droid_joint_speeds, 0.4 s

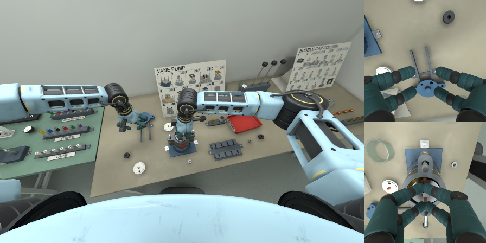R joints 76 22 -94 104 -102 79 70, 388 3 924, -3 10 -99, -98 -20 1, 0, tips 19 -8 127, 19 2 126, -19 5 127, -19 -5 127. L joints 102 53 -125 109 -92 64 144, 436 237 911, 0 0 -100, 1 100 0, 27, tips 19 22 109, 19 -22 109, -19 -22 109, -19 22 109. Torso joints 759. Base. Head 0 57. Camera 124 1 1445, 54 0 -84, 0 -100 0

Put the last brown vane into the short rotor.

[0.05, -0.01, 0.04, -0.04, 0.18, 0.11, -0.30, 0.87, 0.000, -0.051, 0.031, 0.000, 0.083, 0.051, 0.000, 0.085, 0.052, 0.000, -0.085, 0.052, 0.00, 0.00, 0.00, 0.00, 0.00, 0.00, 0.00, 0.75, 0.000, 0.000, 0.000, 0.000, 0.000, 0.000, 0.000, 0.000, 0.000, 0.000, 0.000, 0.000, 0.000, 0.000, 0.000, 0.000, 0.00, 0.00]
